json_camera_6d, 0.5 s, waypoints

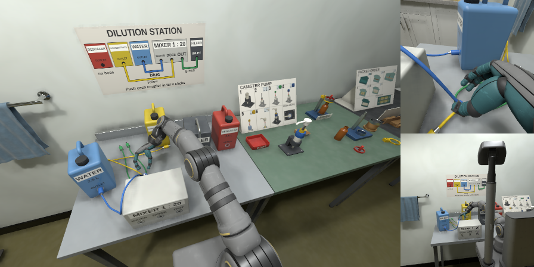R -254 150 700, 4 100 5, -100 4 6, 32, tips 12 17 105, 20 61 106, 5 61 106. Base. Camera 658, 0 -76 -65
{"arm": {"position": [-0.254, 0.150, 0.700], "rotation": [-0.059, 0.049, -0.997, -0.997, 0.037, 0.061], "gripper": 0.032, "thumb": [0.012, 0.017, 0.105], "index": [0.020, 0.061, 0.106], "middle": [0.005, 0.061, 0.106]}, "base": [0.000, 0.000, 0.000]}

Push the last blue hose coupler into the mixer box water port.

{"arm": {"position": [-0.255, 0.190, 0.734], "rotation": [-0.061, 0.047, -0.997, -0.998, 0.024, 0.062], "gripper": 0.032, "thumb": [0.012, 0.017, 0.105], "index": [0.020, 0.061, 0.106], "middle": [0.005, 0.061, 0.105]}, "base": [0.000, 0.000, 0.000]}
